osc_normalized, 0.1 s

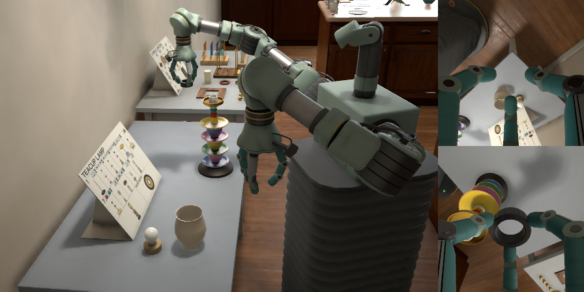R 456 -596 1151, 0 0 -100, 13 -99 0, 47, tips 0 -32 146, 27 15 146, -28 15 146. L 438 275 1198, 0 0 -100, 57 82 0, 41, tips 0 28 146, 25 -15 146, -25 -15 146. Base. Camera 695 1024 1704, -20 -86 -47, -97 24 -3

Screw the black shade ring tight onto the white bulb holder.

[0.000, 0.000, 0.000, 0.000, 0.000, 0.000, 0.55, 0.000, 0.000, 0.000, 0.000, 0.000, 0.000, 0.000, 0.000, 0.000, 0.000, 0.000, 0.000, 0.000, 0.000, 0.000, 0.42, 0.000, 0.000, 0.000, 0.000, 0.000, 0.000, 0.000, 0.000, 0.000, 0.094, 0.130, -0.071]
